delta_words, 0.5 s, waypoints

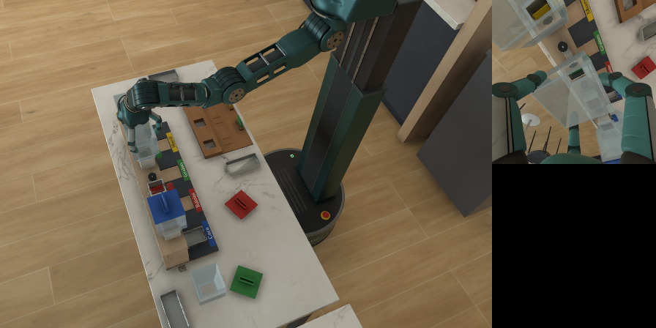R -271 1053 793, 0 100 0, 81 0 -59, 92, tips 0 -57 153, 44 25 152, -48 28 152. Base. Camera 1347, 5 83 55, 100 -6 0

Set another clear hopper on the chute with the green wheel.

R left 1 down 9 away 1 tipright 1 close 15t500517499i481489497m521488497 B500500500
